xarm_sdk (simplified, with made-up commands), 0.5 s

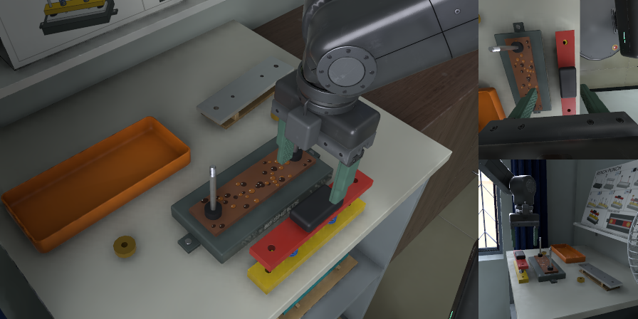R 400 79 125, 0 0 -100, -97 26 0, 76. Camera 273 478 576, 34 -59 -73, -85 -53 3
arm.set_servo_cartesian([400.0, 79.0, 125.4, -179.9, 0.2, -104.8])
arm.set_gripper_position(586)

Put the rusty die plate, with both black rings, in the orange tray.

arm.set_servo_cartesian([480.4, 53.0, 65.9, -180.1, 0.1, -104.9])
